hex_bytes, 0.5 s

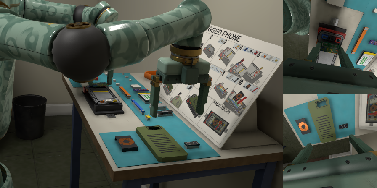R 114 293 751, 1 100 0, 94 -1 34, 110. L -102 345 1080, 0 100 0, 93 0 36, 53. Base. Camera 403, 3 33 94, 100 -10 0

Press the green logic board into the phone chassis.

8008008008008008000007F87FA86680A8037F69C3800800800
